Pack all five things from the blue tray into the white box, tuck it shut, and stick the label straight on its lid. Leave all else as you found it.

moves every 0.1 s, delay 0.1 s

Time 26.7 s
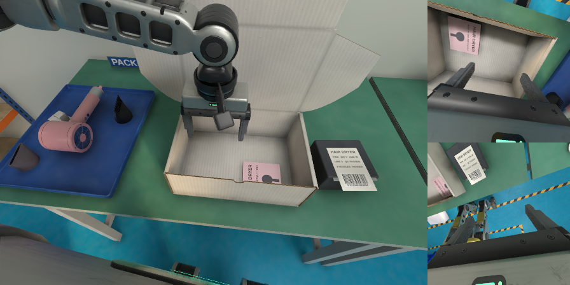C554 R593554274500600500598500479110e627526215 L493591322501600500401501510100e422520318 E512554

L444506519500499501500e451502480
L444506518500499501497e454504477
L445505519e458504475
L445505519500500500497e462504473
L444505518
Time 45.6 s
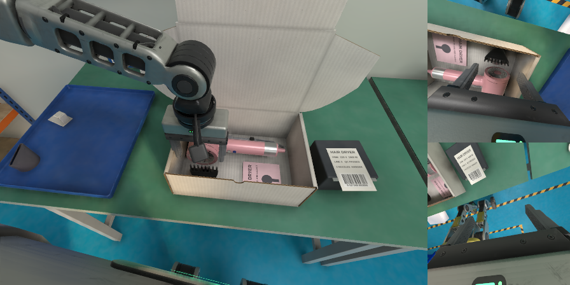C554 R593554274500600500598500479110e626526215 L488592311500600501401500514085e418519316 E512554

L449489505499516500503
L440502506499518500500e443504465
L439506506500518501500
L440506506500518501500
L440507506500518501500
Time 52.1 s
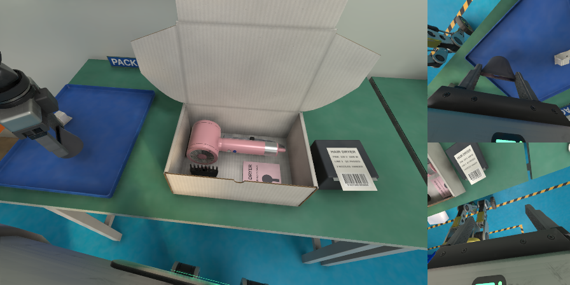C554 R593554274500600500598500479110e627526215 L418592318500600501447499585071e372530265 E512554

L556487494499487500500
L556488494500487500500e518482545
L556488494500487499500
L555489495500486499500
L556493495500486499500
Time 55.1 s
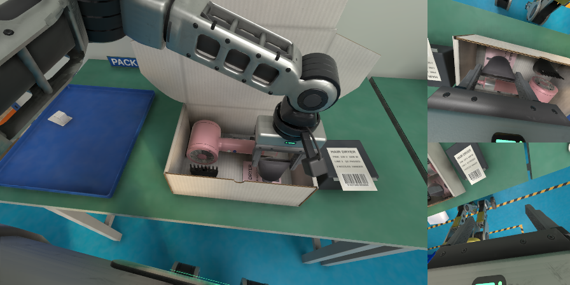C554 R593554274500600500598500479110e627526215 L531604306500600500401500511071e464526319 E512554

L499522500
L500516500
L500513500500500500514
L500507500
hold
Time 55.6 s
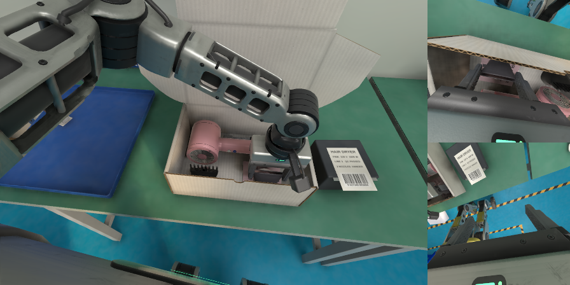C554 R593554274500600500598500479110e627526215 L531615306500600500401500511071e465532319 E512554

hold
hold
hold
hold
hold
L500492500
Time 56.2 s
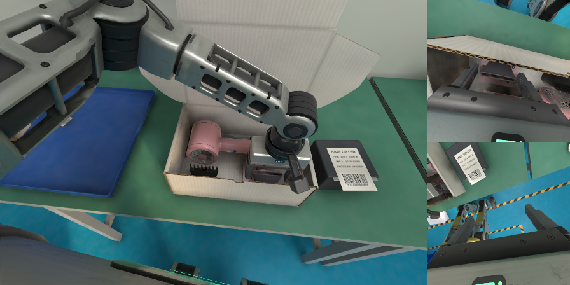C554 R593554274500600500598500479110e627526215 L531615306500600500401500511085e465532319 E512554

L500481500
L500467500e496480501
L499457501e493473501
L491451503500498500500e486470501
L481453506500496501497
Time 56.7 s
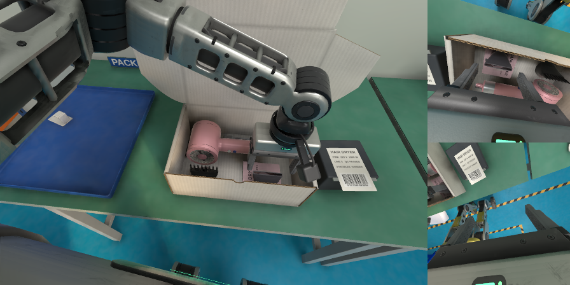C554 R593554274500600500598500479110e627526215 L530599307500600501401500510085e461521319 E512554

L465470512500492501500
L451488518499488500497
L444499520499487500500e443496501
L443502520500487500500e444497496
L444502520500487501500e445497491
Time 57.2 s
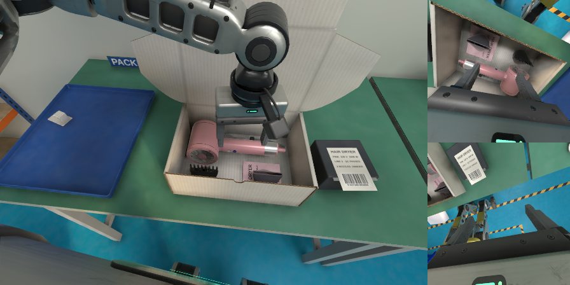C554 R593554274500600500598500479110e627526215 L507588315500600500400500491079e434515320 E512554

L444502520500487501497
L444501520500487500500
L444501519500488500497
L444502519500488501500
L444502520500487501497e459504474
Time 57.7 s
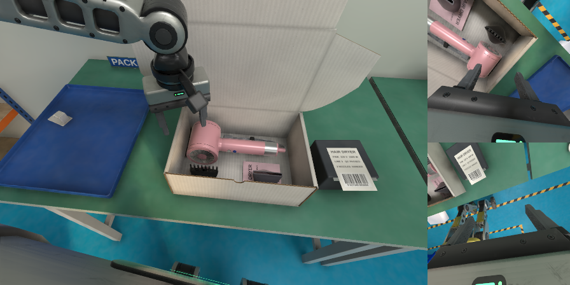C554 R593554274500600500598500479110e627526215 L476589326500600500405501467073e404517309 E512554

L444503520500487501500e461505472
L444504520500487500497e465507471
L444506520500487500500e470508472
L445506520500487501500e476509475
L445506520500487501500e481509478
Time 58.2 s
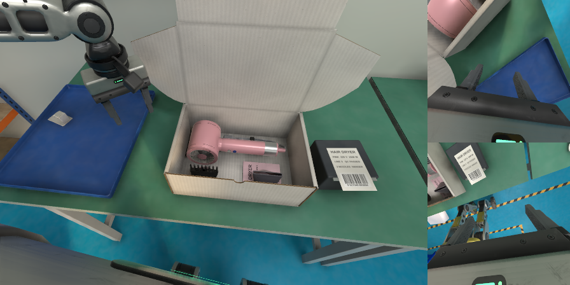C554 R593554274500600500598500479110e627526215 L444591337500600500417501445067e386521294 E512554

L444507520500487501497e485507481
L444507519500487500500
L445507519500488500496
L445507520500488501500
L445507520501487501500
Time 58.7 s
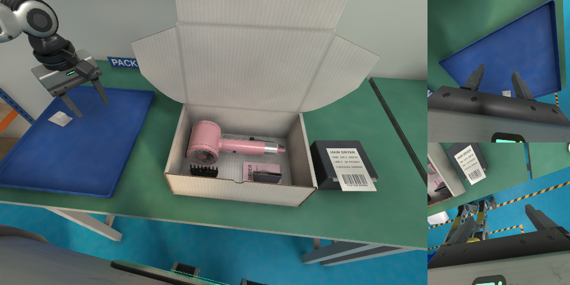C554 R593554274500600500598500479110e627526215 L414595348500600500432500426060e380525286 E512554

L445507520501487500500
L445507520500487500497
L449507519500488501500e508500512
L455506517501490501500e509499513
L467503513501493501500
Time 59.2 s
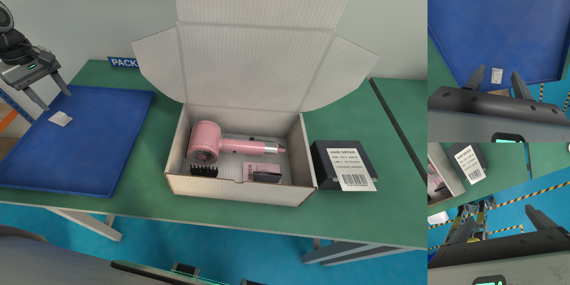C554 R593554274500600500598500479110e627526215 L384599359500600500452500412057e383526290 E512554

L479502508500495500500
L490501504
L497500501500499501497
L500500501500500501497
hold
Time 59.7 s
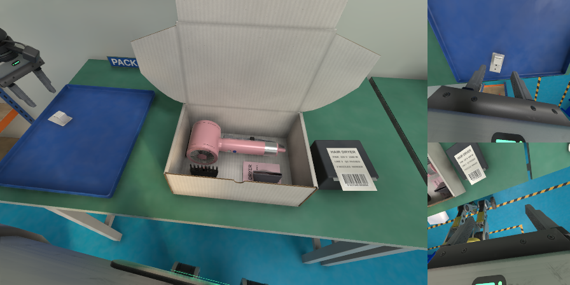C554 R593554274500600500598500479110e627526215 L376600362500600500458500409054e385527293 E512554

hold
hold
L500507500501500500497
L501516500
L501525501500500499497
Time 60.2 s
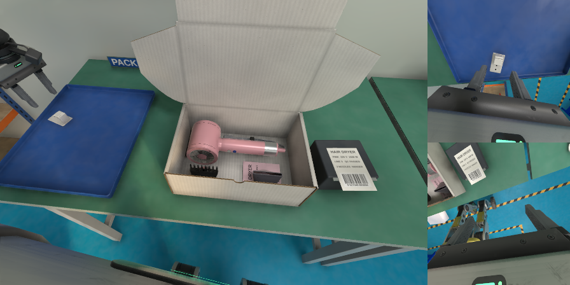C554 R593554274500600500598500479110e627526215 L376603362500600500458500409051e385528293 E512554

L500530502
L500530501500500500497
L500526500
L500521500500500500497
L500515500
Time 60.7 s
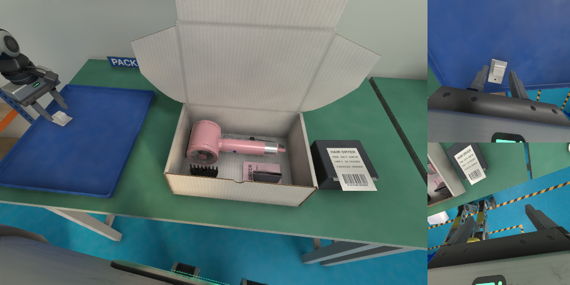C554 R593554274500600500598500479110e627526215 L376618362500600500457500409042e389535297 E512554

L500508500500499500497
hold
hold
L500500500500500500497
hold
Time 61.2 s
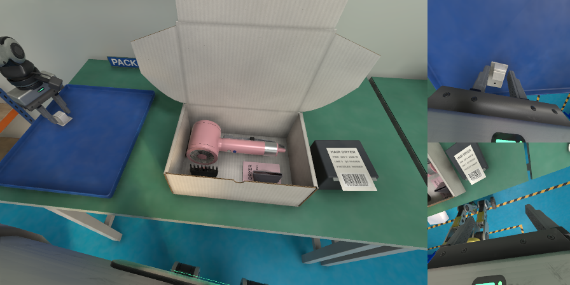C554 R593554274500600500598500479110e627526215 L376620362500600500458500409036e389536298 E512554

L500500500500500500497
hold
L500500500500500500497
hold
L500500500500500500497
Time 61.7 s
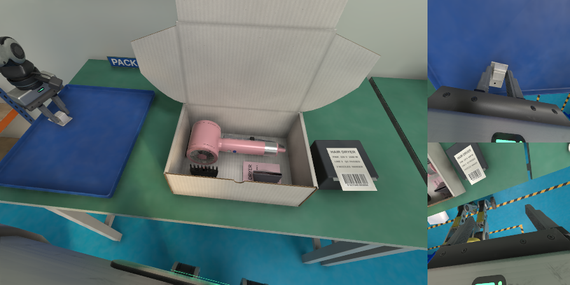C554 R593554274500600500598500479110e627526215 L376620362500600500458500409030e389536298 E512554

hold
L500500500500500500497
hold
L500500500500500500497
hold
L500500500500500500497
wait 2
L500491500
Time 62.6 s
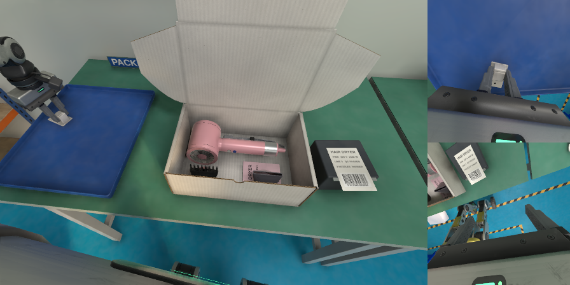C554 R593554274500600500598500479110e627526215 L376620362500600500458500409024e389536298 E512554

L501482499
L507474497500502500500
Re500500500 L515469493500503500500e487480485
L529472487500507500500
L542479482500512500500
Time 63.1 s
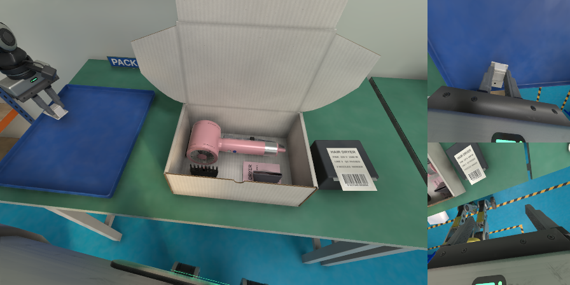C554 R593554274500600500598500479110e627526215 L381608360500600500455500411024e383528291 E512554

L549483479500514500500
L552485478500514500500
L553486478499515500500
L554486478499515499500
L554486478499514499500e502492502
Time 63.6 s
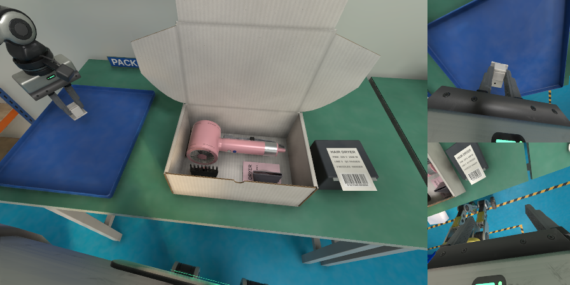C554 R593554274500600500598500479110e627526215 L408599348500600501433500426024e379526284 E512554

L553486477500514500500
L553486477500514500500
L553487478499514499500
L554487478499514499500
L553488478499514500500e520488524
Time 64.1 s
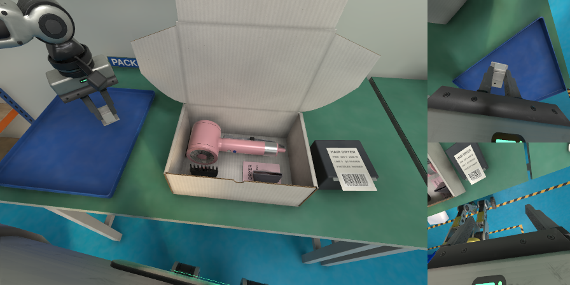C554 R593554274500600500598500479110e627526215 L438591336500600501415500447024e384522291 E512554

L553490477500514500500e524486526
L554492477500514500500e528488528
L554495478500515500500e534490530
L554498478499515499500e540492530
L555500477499514499500e545493529
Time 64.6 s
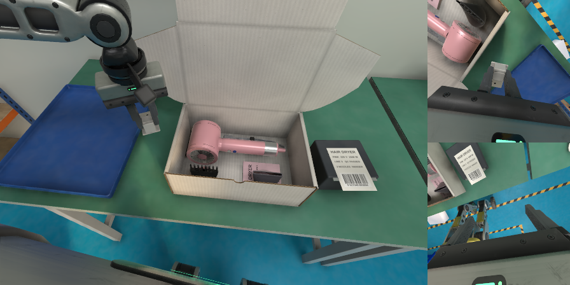C554 R593554274500600500598500479110e627526215 L467587323499600501404499472024e402515307 E512554

L555501477500514499500e550495527
L554502477500515500500e552495523
L553502478500514500500e554497519
L550502479500513499500e551501514
L544502482500512499500e545502509
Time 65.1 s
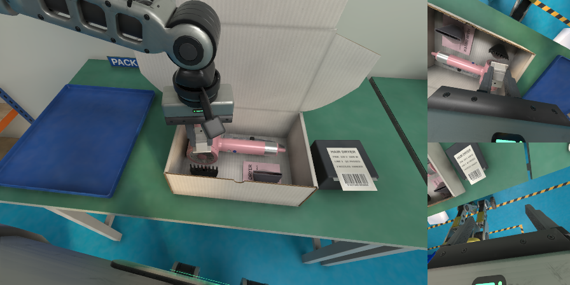C554 R593554274500600500598500479110e627526215 L497587311499600500400499499024e431514319 E512554

L533501487500509500500e536500504
L522500491500506500500
L510500496500503499500
L502500499
hold
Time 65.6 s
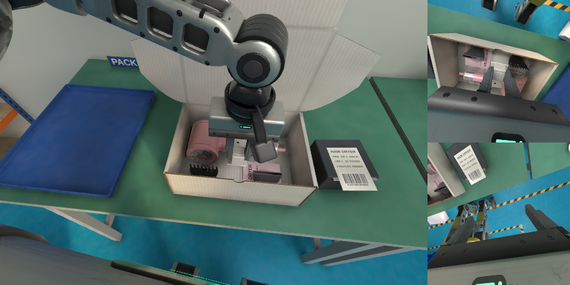C554 R593554274500600500598500479110e627526215 L510588305500600500401500511024e442513320 E512554

hold
L500507501
L500514502500499500500
L501524502
L501533501
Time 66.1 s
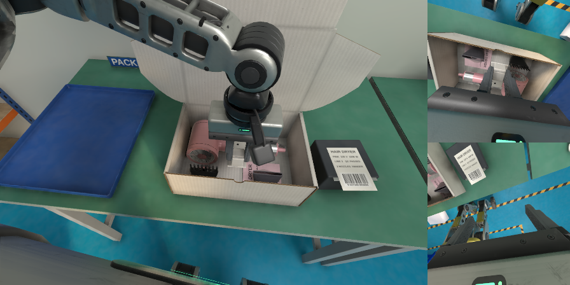C554 R593554274500600500598500479110e627526215 L510592306500600500401500510024e443517321 E512554

L500539501
L499540501
L500535500e507519501
L500529500500500500500e507515501
L500521500e504510500
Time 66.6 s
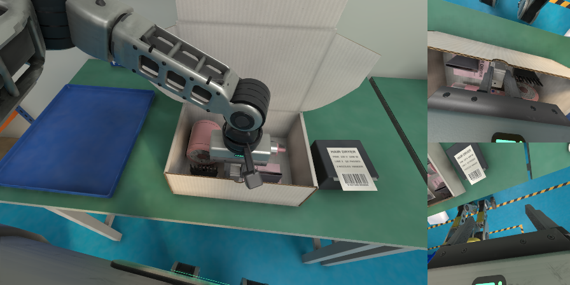C554 R593554274500600500598500479110e627526215 L510612306500600500401500511024e447528322 E512554

L500516500
L500512500
L500510500500500500512
L500506500
L500502500
